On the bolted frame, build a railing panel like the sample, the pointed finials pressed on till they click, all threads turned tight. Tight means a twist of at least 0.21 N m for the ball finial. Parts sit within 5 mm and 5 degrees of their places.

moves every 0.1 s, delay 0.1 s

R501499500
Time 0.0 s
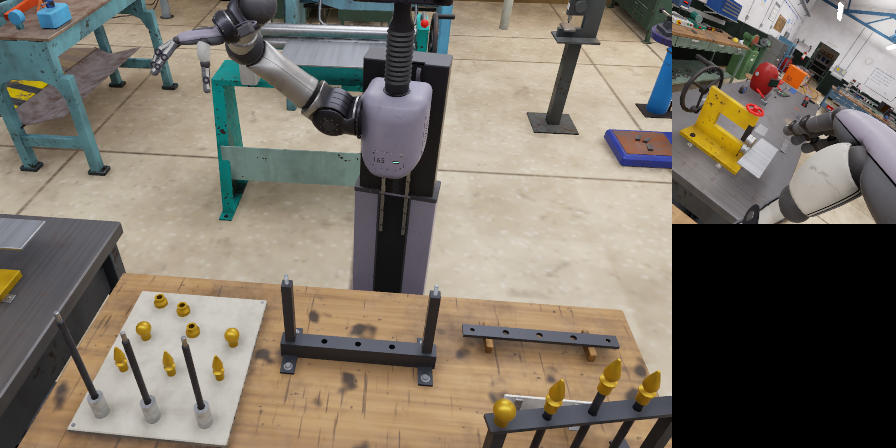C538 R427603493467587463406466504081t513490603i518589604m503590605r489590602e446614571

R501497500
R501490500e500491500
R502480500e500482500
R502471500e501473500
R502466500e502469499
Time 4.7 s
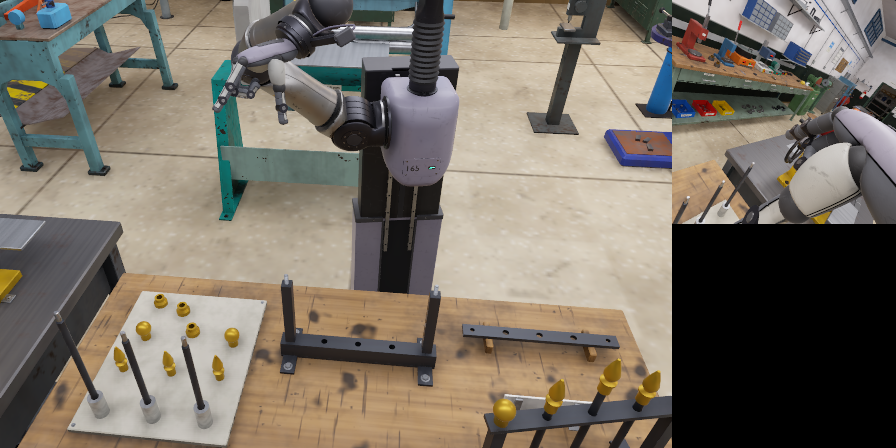C538 R469588428482587454411466471060t513489603i513588604m505537562r491534556e461599507

R499516474500493501500e500501498
R498524465500491501500e500501497
R497532457500489501500e500502496
R495540451500487501500e500503495
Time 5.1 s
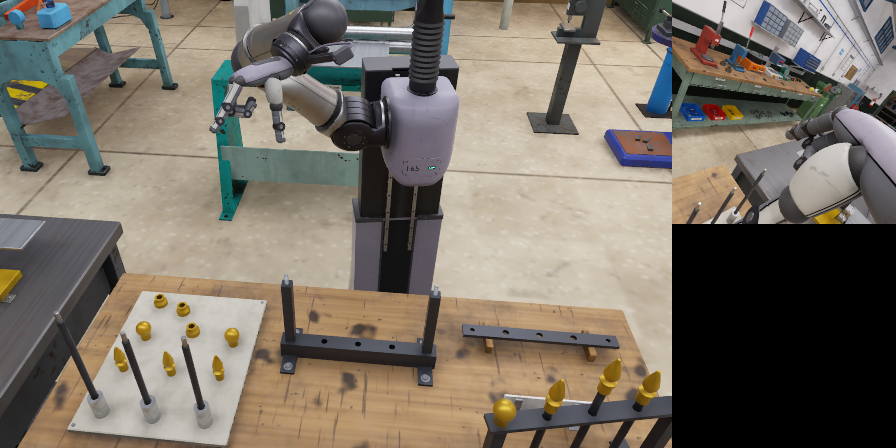C538 R468592421484587453413465466060t513489603i513588604m505537562r491534556e461599506

R492548448500485500500e499504494
R490555447499484498500e499504494
R486561449499483497500e498505494
R483566454498482495500e498505495
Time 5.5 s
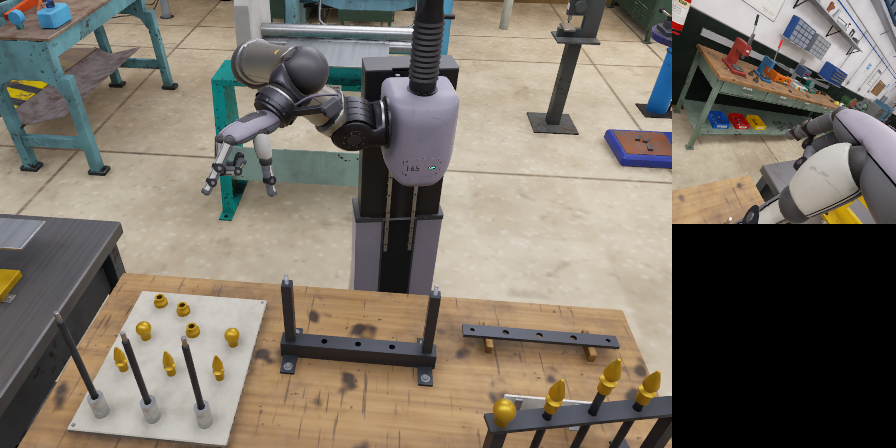C538 R466606405490587451419465454060t513489603i513588604m505537562r491534556e461600504

R479569460497482494500e498506495
R475571468496483493500e497506496
R471569477495484493500e497506496
R468566486495485492500e497505497
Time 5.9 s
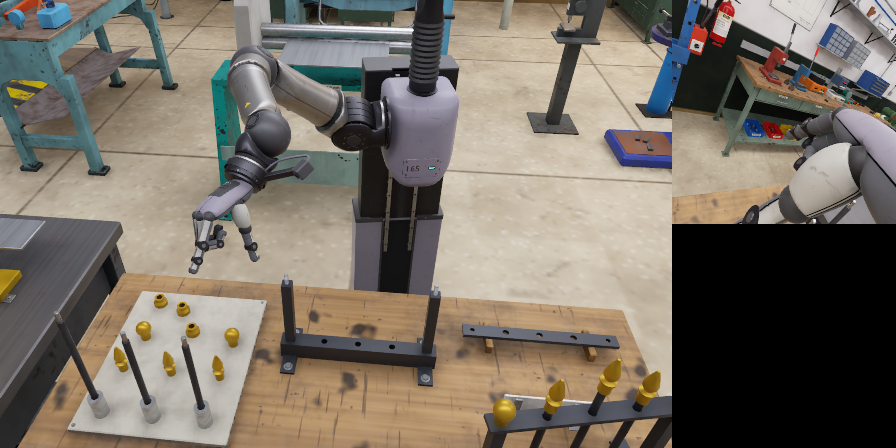C538 R459630390506586449428468439060t513489603i513588604m505537562r491534556e460602503

R465560495494486492500e497505497
R464552503493488492500e497505498
R464544509492489492500e497504499
R465537514492491493500e497504499
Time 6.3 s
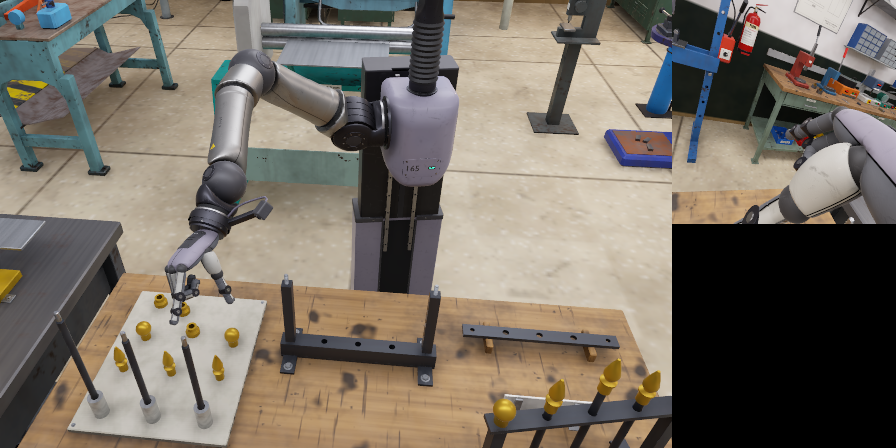C538 R449648388521581445435470430060t513489603i513588604m505537562r491534556e460603502

R467530518492492494500e498503499
R471523520493493495500e498503500
R475517520493494496500e499502500
R480511518494495497500e499502500
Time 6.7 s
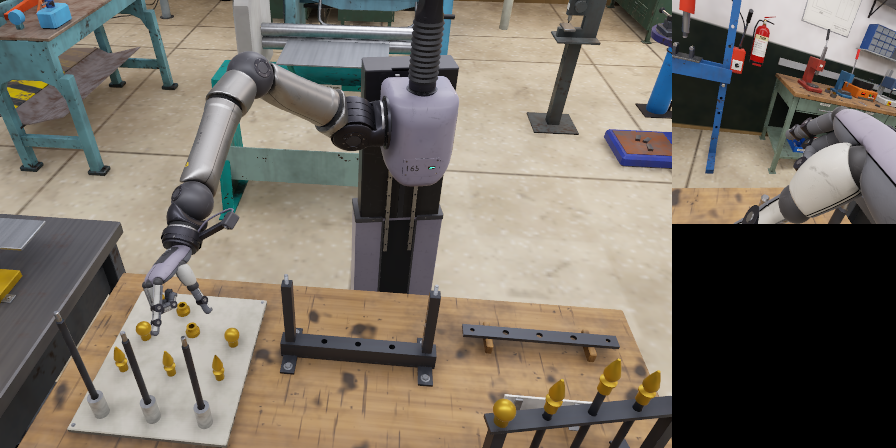C538 R439658393532575441439469427060t513489603i513588604m505537562r491534556e459604501

R485507515e499501500
R490504511497498499500e499501500
hold
hold
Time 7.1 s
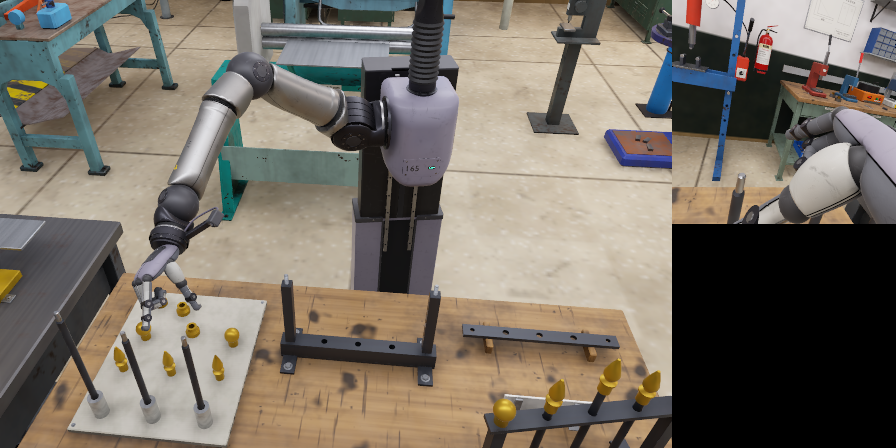C538 R434661397535571439441466427060t513489603i513588604m505537562r491534556e458604502

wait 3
R501499501
R501501502t500505501i500494501
R500505506501502500500t500512501i500488501e503497499
R499513513503505499500t500512501i500488501e507493498
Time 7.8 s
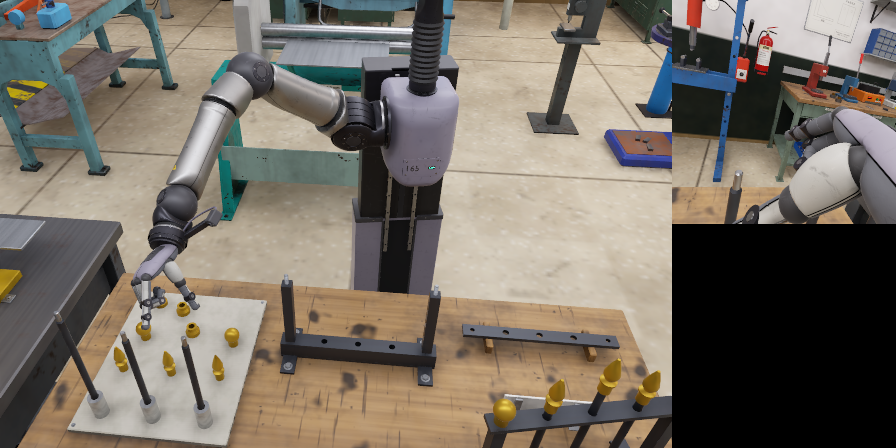C538 R433661398536571439441466427056t513492604i513584606m505537562r491534556e458605502

R496523524506509499500t500513500i500492499e516486494
R493532535508514498500t500512500i500493499e523482488
R490540545511518497500t500512500i500490500e526482486
R488545551512521497500t500503500i500498500e525485484
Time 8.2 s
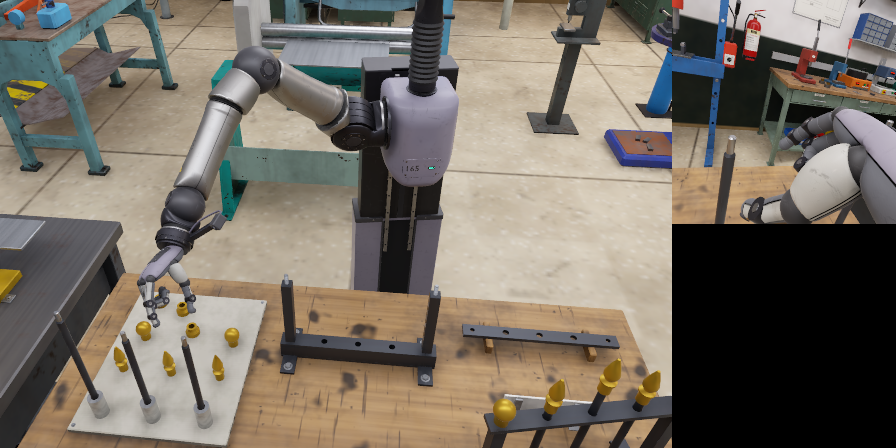C538 R432668405531574440434472431034t513508604i513571605m505537562r491534556e462601500

R487548555514522496500i500499500e522491483
R487549556514522496500t500503500i500496500
R488550556515522496500t500503500i500495500
R488550555515521496500t500504500
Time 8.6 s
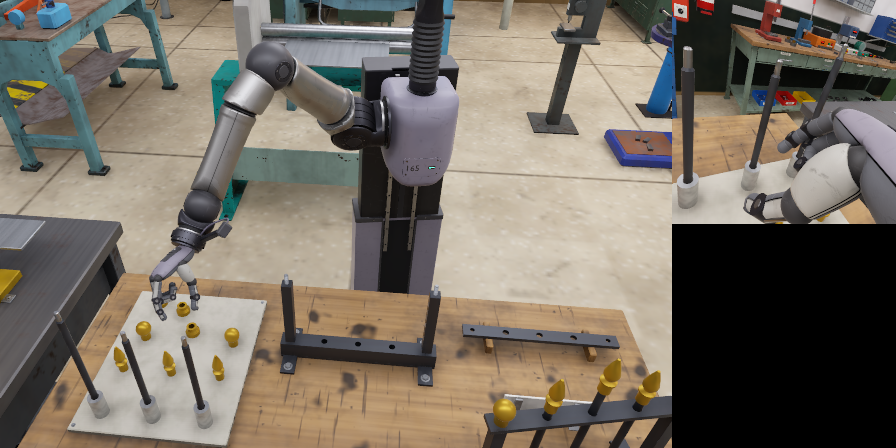C538 R427684422521581445418484445028t513511605i513567606m505537562r491534556e470597495

R489550554516521496500i500497500
R490547551515520496500t500506499i500493499m500500499r500500499
R491541543513517497500t500499500i500499500m501500500r501500500
R493534533510513498500t500501500r501500500
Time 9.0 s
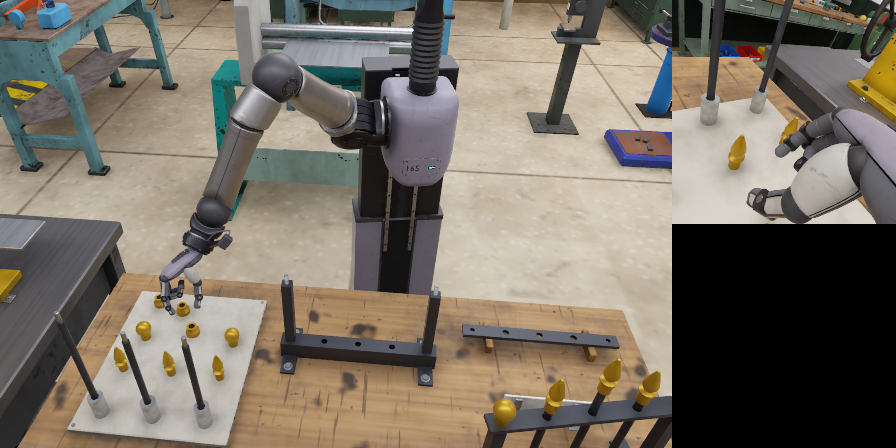C538 R424698437515587453408494460023t513514604i513562606m505537562r491534555e473600488

R496528521m500500501r500500501
R498521512504504499500
R500513505r499500500
hold
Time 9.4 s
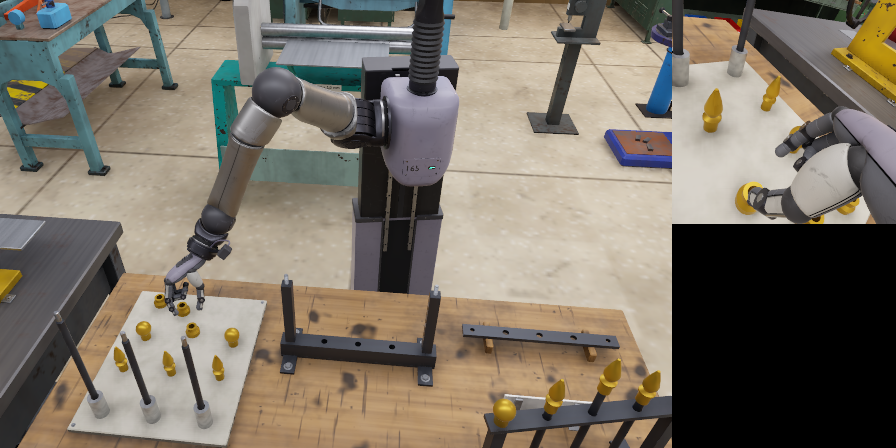C538 R422708445512591460404499471022t513515604i513563606m505537562r492534556e473605483

hold
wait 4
R502498500
hold
hold
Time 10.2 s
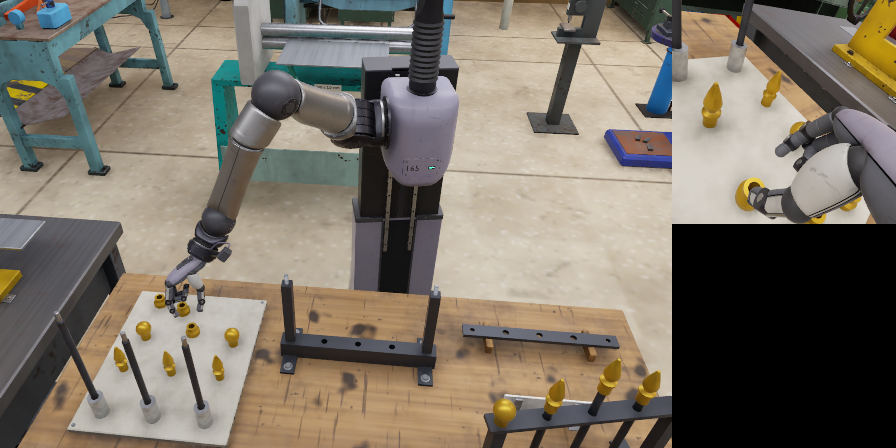C538 R422710446512591461404500471022t513515604i513563606m505537563r491534556e473606482

hold
R501502500
R501506500
R501514499
R501520499
